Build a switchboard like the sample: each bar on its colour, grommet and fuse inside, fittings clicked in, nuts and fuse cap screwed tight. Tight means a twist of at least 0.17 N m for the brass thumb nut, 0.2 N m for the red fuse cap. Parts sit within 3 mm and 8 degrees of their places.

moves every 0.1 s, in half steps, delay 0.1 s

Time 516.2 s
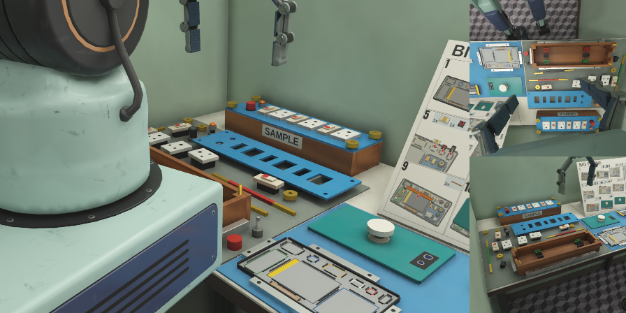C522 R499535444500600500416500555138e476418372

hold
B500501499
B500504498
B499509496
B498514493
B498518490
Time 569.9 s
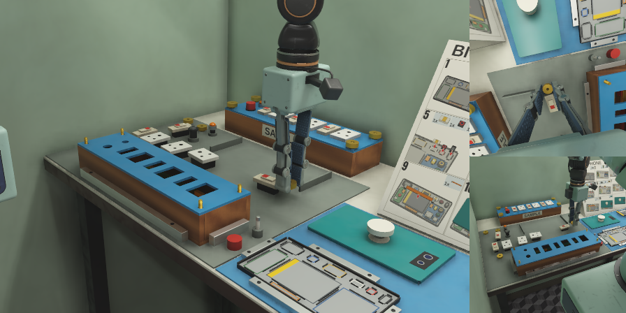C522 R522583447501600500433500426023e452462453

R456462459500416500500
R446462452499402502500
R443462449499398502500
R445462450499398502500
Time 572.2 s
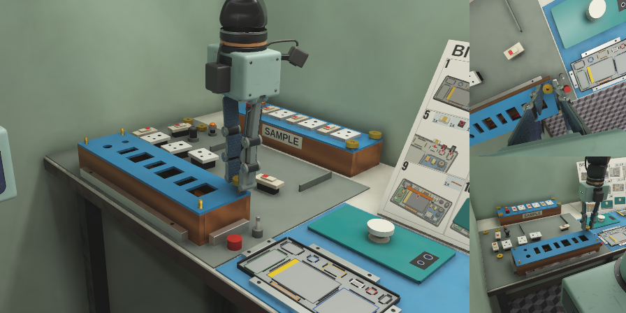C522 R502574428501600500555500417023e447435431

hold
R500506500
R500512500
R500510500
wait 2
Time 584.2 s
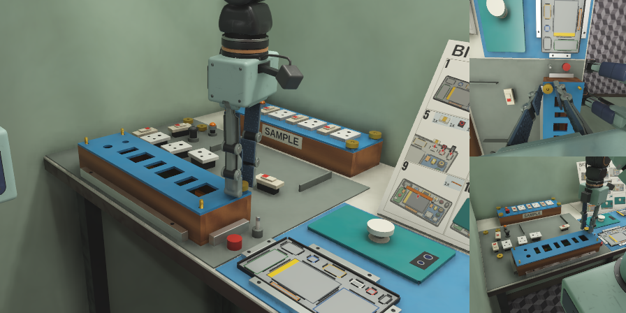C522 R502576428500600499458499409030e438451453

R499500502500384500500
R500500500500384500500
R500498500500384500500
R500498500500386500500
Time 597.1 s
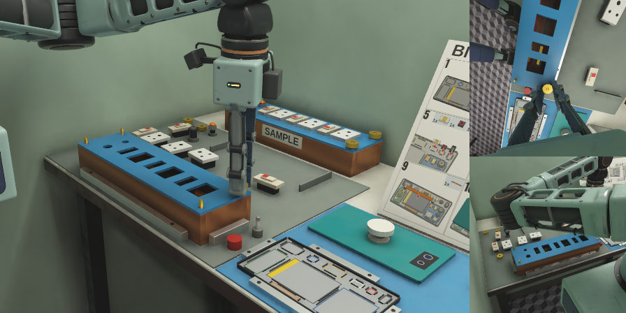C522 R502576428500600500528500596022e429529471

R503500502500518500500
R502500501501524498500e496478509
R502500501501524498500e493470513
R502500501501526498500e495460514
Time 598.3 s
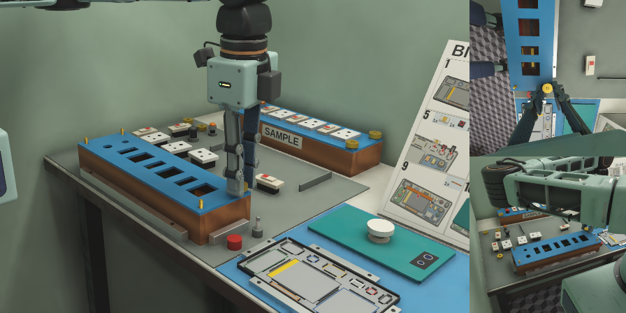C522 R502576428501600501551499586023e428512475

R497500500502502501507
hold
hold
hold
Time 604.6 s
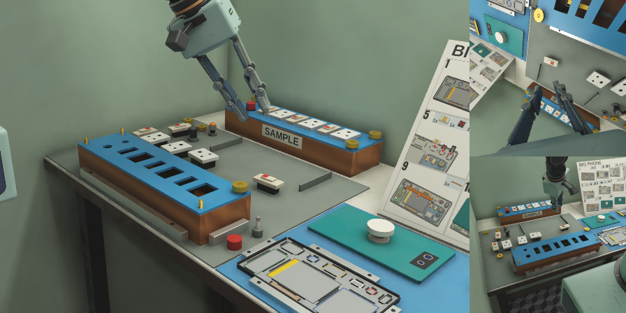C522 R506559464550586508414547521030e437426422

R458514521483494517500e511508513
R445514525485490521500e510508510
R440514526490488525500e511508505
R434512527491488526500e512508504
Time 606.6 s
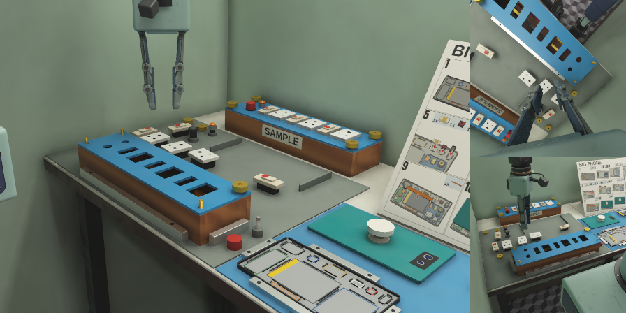C522 R468562485500600500401500483030e444431426

R529520590500426500500
R533526602501414498500
R534530610501410498500
R532532609503410500500
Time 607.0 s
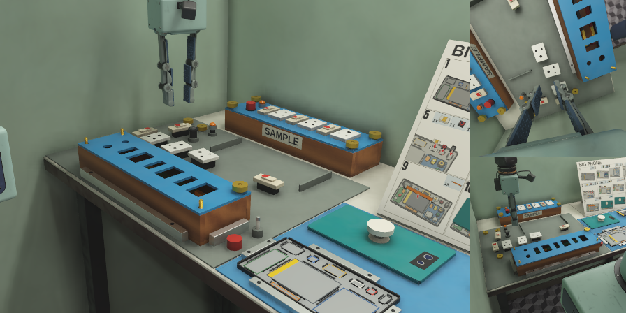C522 R474566503500600499424500436033e454443436

R533536605503414500500
R530540595501420498500
R522548572501440498500
R514550549503460500500
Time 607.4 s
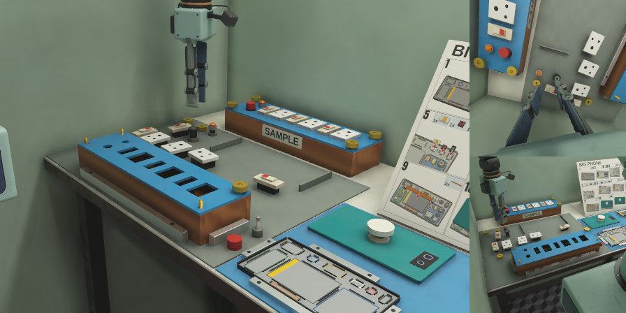C522 R481573525500600499477499403033e462465449

R507536525504480498500
R501522508
R500510500
R500506500
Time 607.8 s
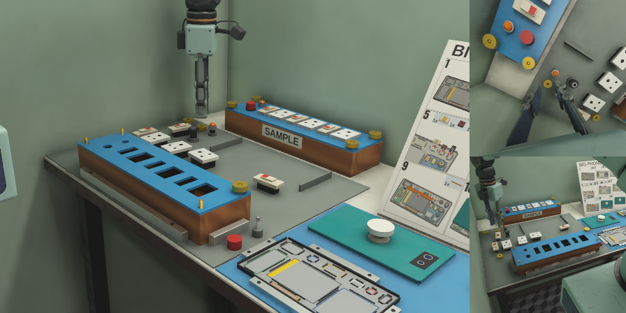C522 R482582532501600500496500400033e462476454

hold
hold
hold
hold
hold
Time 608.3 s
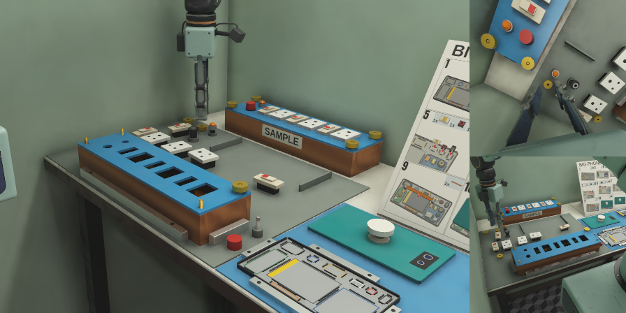C522 R482582532501600500496500400033e462476454

R500516500
R498532499
R497538500
R497532500
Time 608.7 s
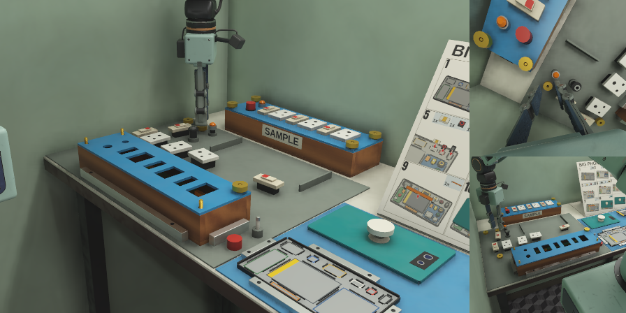C522 R482587532501600500496500400033e462478454

R500518500
hold
hold
R500500500500500500481
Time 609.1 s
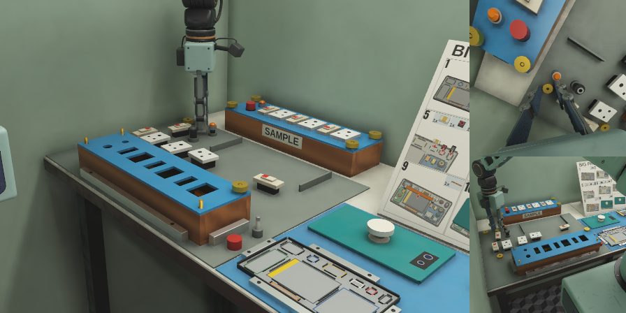C522 R482590532501600500496500400033e463480455

hold
hold
hold
hold
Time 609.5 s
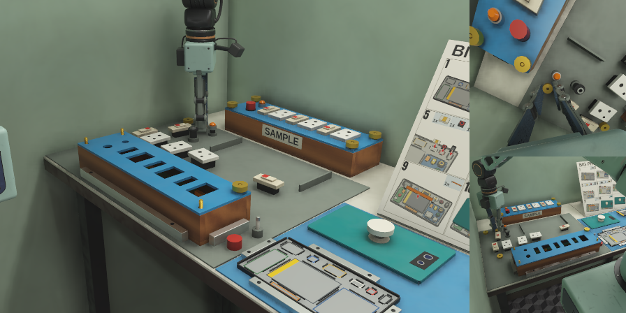C522 R482590532501600500496500400023e463480455

hold
hold
hold
R500484500
R497470498500498500500
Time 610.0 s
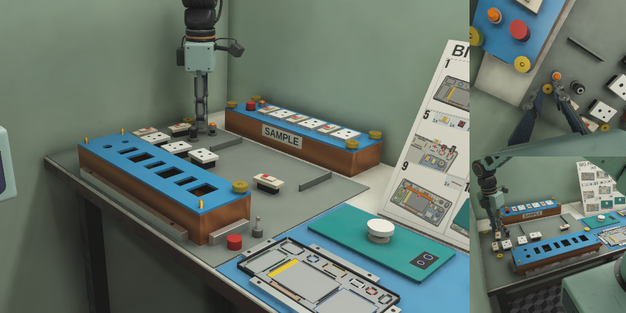C522 R482590532501600500496500400023e463480455

R489456487500488500500
R478452472500476500500
R462458450499456502500
R444468430499436502500
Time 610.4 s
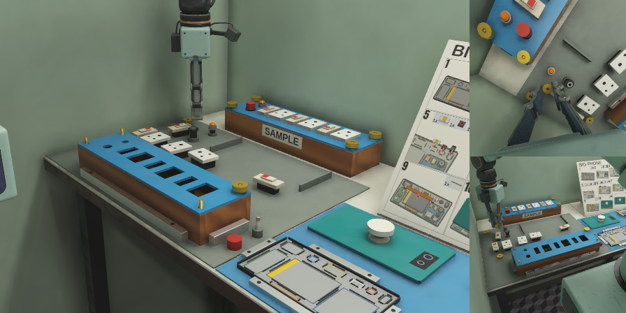C522 R479581528501600501509501400023e463472452

R432474417499422502500
R428472409497416500500
R424470404497414500500
R424470404497414500500
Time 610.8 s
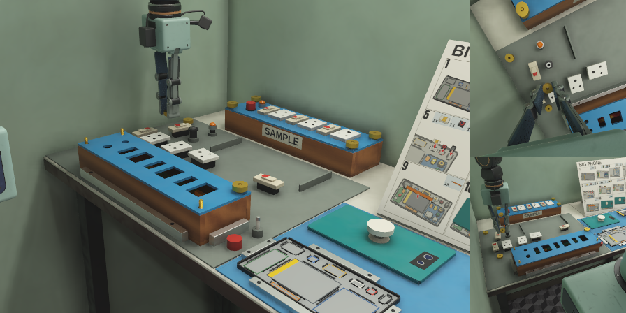C522 R464575510501600501563500422023e463455439

R428472412497418500500
R437476420497426500500
R451490438496442502500
R468506459496462502500
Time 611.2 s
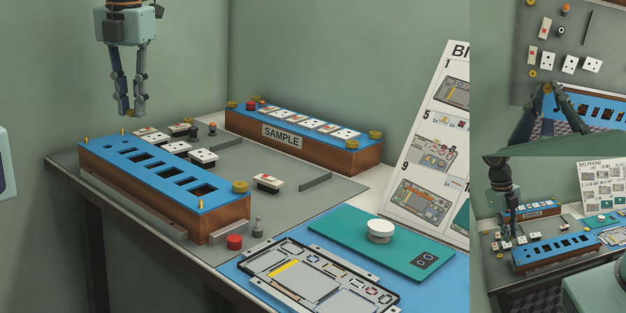C522 R449569491502600501595499470023e461441426

R483516483499482502500
R493518495499494502500
R500512500
R502506501
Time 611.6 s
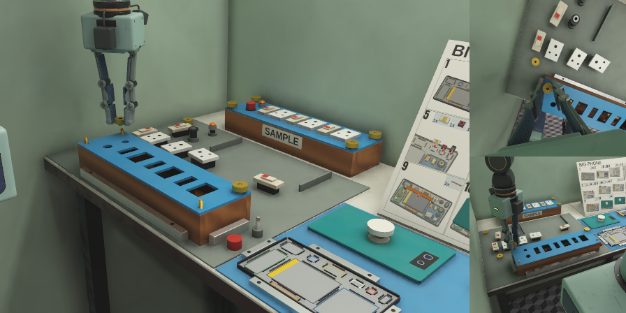C522 R446572487500600500598500482023e461441425

hold
hold
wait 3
R501504498503500500500
R501506498
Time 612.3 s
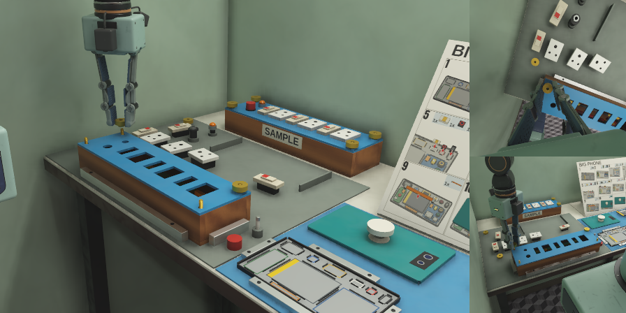C522 R446572488500600500598500482023e462442425

R500508500
R500510500
hold
R500502500
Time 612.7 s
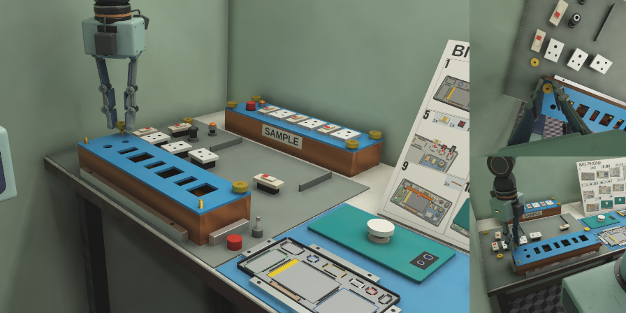C522 R446574487501600501598500482023e462442426

hold
hold
R500506500
R500512500
R500510500
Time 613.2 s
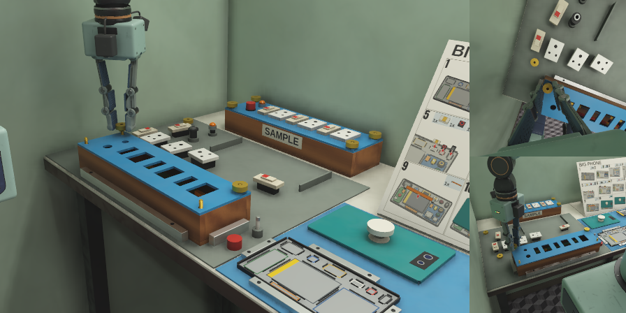C522 R446575487501600501598500482023e462442426

R500504500500500500500
R500502500
hold
R500502500500508500500
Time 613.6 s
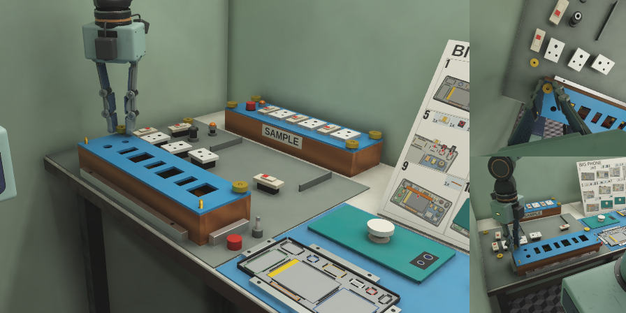C522 R446576487501600501598500482023e462443427

R500502500500550500500
R500502500500594500500
R501502498502614501500
R501502498502620501500
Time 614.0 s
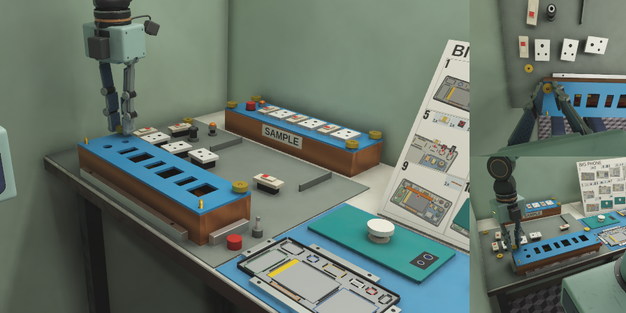C522 R446576488501600501580500440023e458441428

R501502498502618501500
R501502498499620502500
R501502498499620502500
R501502498500618500500
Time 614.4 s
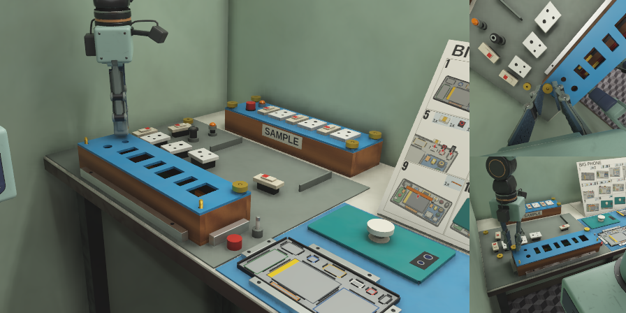C522 R446576488501600501503501400023e449437432

R501502496500618500500
R501502496499616502500
R501504496499618502500
R501504496499620502500
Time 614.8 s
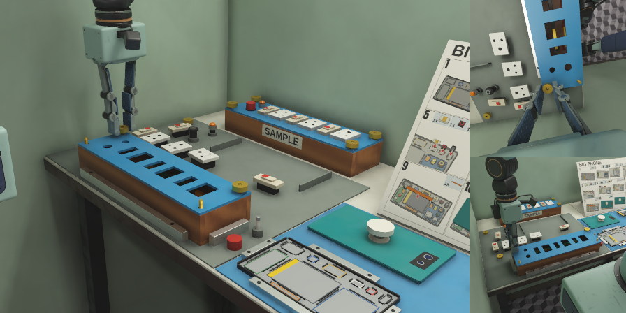C522 R446576488500600501425501434023e441435434

R501504496499620502500
R499504494499616502500
R499504494499618502500
R498504496499618502500
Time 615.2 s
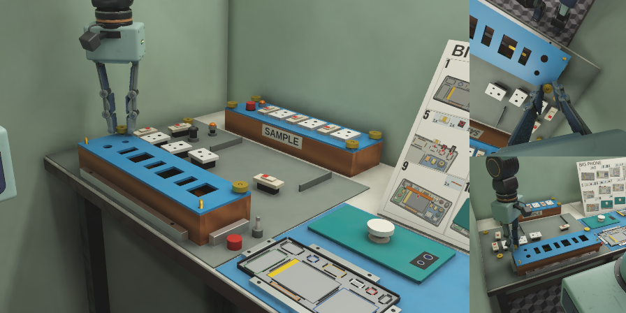C522 R446576488501600502401500516023e433434437

R498504496498620503500
R498504496498620503500
R498504496500618503500
R498504496500616503500
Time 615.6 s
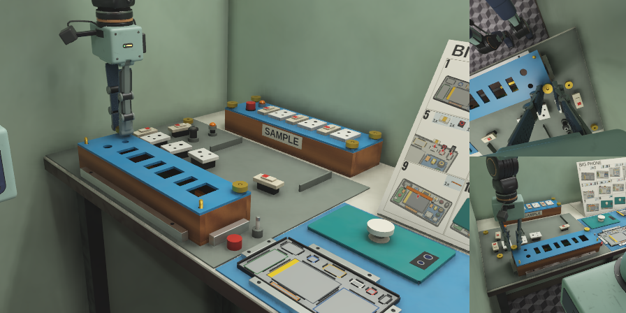C522 R447576488500600501451499587023e426434440

R498504496499618502500
R498504496499620502500
R497504498499618502500
R497504498499620502500
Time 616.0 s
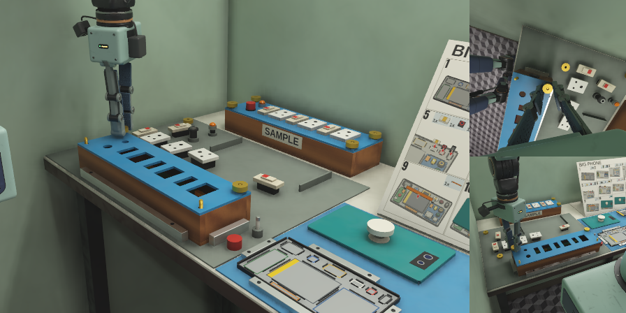C522 R447576488500600502536498593023e418435443

R497504498499618502500
R497504498499618502500
R497504498499618502500
R498504499499618502500
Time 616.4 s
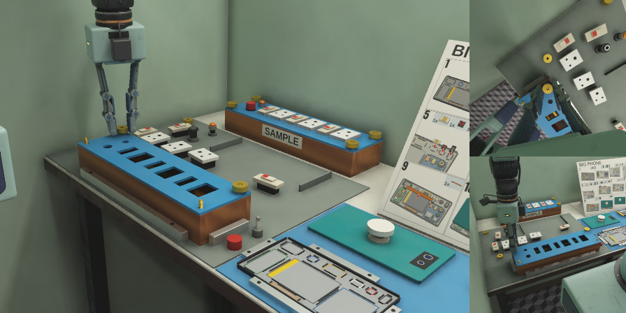C522 R446576488501600502595499531023e409437446

R498504499499618502500
R500504497499610502500
R500504497499570502500
hold
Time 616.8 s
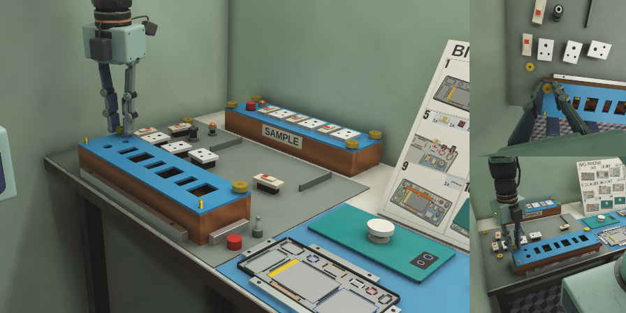C522 R446576488501600502587500451023e400441449

hold
hold
R500504497499500502510
R500504497499500502507
hold
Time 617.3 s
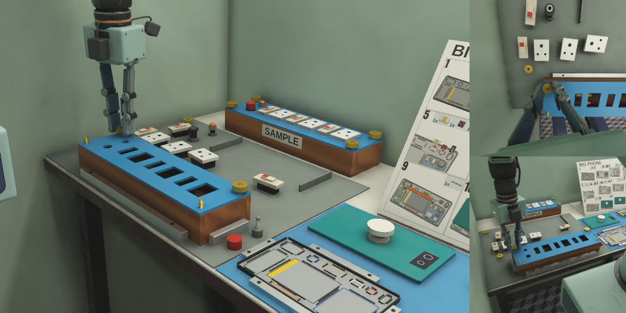C522 R446576488501600502585500447023e399441450

R499502502500498500500
R499500502500472500500
R498500499500426500500
R501500498500394500500
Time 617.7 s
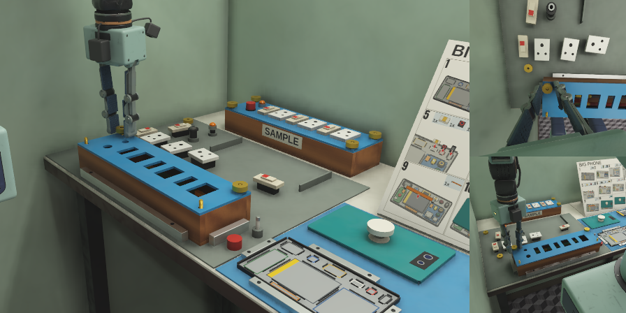C522 R446576487501600501589500454030e400441450

R500500500501384498500
R499498502501382498500
R500500500498382499500
R502500501500382500500
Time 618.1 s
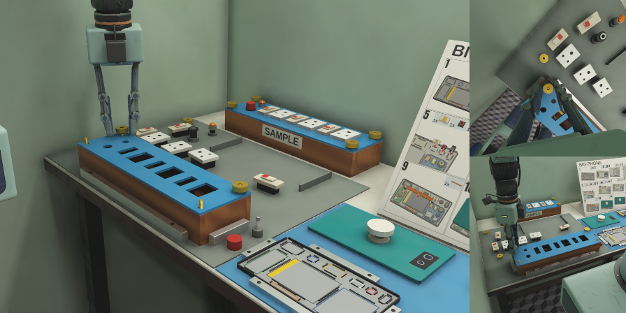C522 R446576487501600502593499536030e408437446

R500500500500382500500
R500498500501382498500
R500500500500384500500
R500500500500384500500
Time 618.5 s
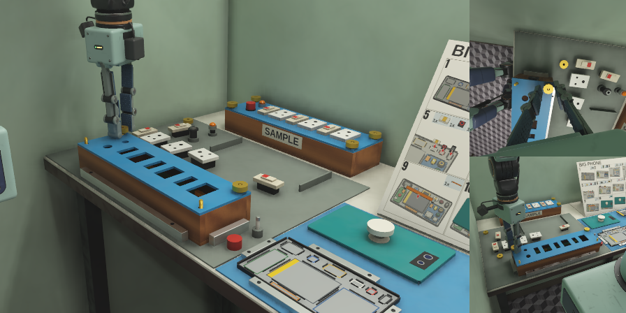C522 R446576487501600502531498595030e417435443

R500500500500382500500
R500500500501384498500
R500500500501384498500
R500500500498382499500
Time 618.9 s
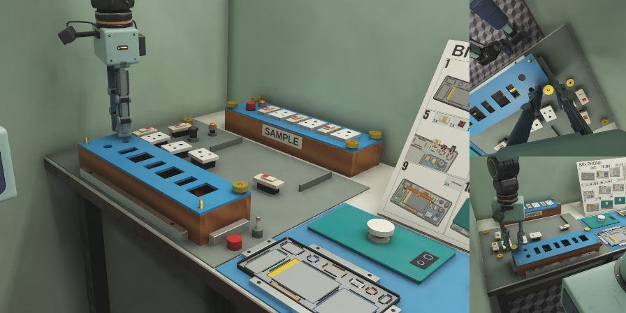C522 R446576488500600502447499585030e426434440

R500500500498382499500
R500500500498384499500
R501500498500384500500
R500500500500382500500
